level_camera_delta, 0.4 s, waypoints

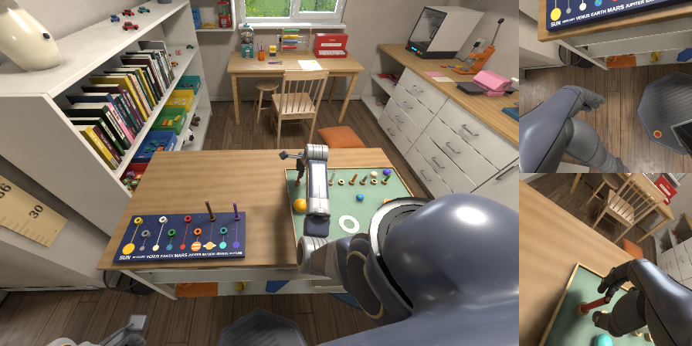R 179 631 573, 0 100 0, 11 0 99, 27, tips 14 26 125, 24 67 125, 6 68 125, -10 40 66, -22 39 60. L -261 594 -35, 31 85 -43, 50 -53 -68, 96, tips 15 12 123, 21 -106 124, 4 -106 125, -13 -107 122, -28 -104 102. Base. Head -26 48. Camera 729, 0 74 67, 100 0 0

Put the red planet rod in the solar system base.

R500500500500500500486t501509500i500492500m500494500r500500500l500500499 L500500500 E500500
